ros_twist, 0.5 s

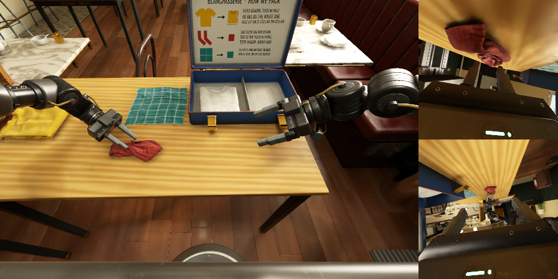R 476 -149 167, 6 85 -53, -100 7 0, 100. L 518 291 43, -37 -78 -50, 90 -43 0, 39. Base. Head 0 52. Camera 125 0 559, 61 0 -79, 0 -100 0

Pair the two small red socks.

right_twist: {linear: {x: 0.000, y: 0.000, z: 0.000}, angular: {x: 0.00, y: 0.00, z: 0.00}}
right_gripper: {position: 0.100}
left_twist: {linear: {x: 0.016, y: 0.041, z: 0.043}, angular: {x: 0.00, y: 0.01, z: 0.00}}
left_gripper: {position: 0.056}
cmd_vel: {linear: {x: 0.000, y: 0.000}, angular: {z: 0.000}}
head: {pan: 0.00, tilt: 0.00}
